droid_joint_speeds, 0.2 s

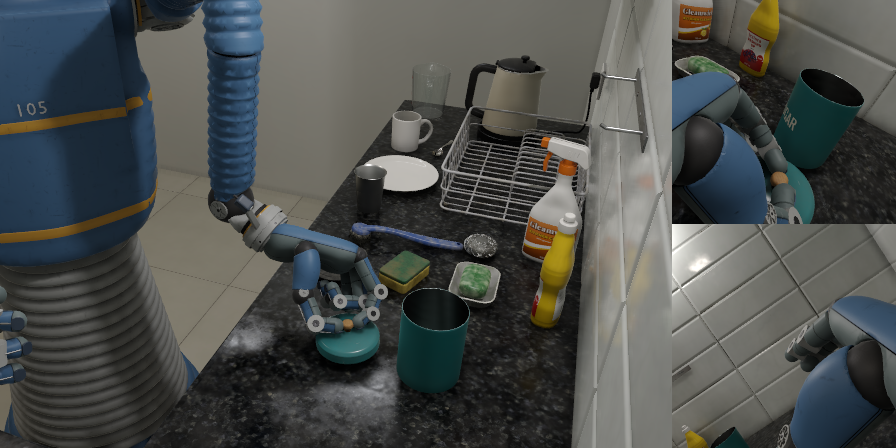R joints 106 42 36 97 78 -47 -99, 704 -84 261, -9 97 -23, 92 17 34, 154, tips 26 -17 196, 37 167 199, 7 168 200, -22 168 194. L joints 115 4 3 118 38 65 63, 699 412 50, 77 -6 -64, -8 -100 0, 3, tips 30 -53 176, 32 -94 178, 11 -69 108, -18 -66 96. Torso joints 325. Camera 1429 29 780, -76 37 -53, 42 91 2

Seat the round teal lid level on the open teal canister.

[0.00, 0.00, 0.00, 0.00, 0.00, 0.00, 0.00, 0.00, 0.000, 0.000, 0.000, 0.000, 0.000, 0.000, 0.000, 0.000, 0.000, 0.000, 0.000, 0.000, 0.51, 0.01, 0.00, 0.28, 0.11, -0.16, -0.17, 1.00, -0.001, 0.005, 0.001, -0.001, -0.005, 0.003, 0.000, -0.003, -0.014, 0.000, -0.003, -0.012, 0.000]
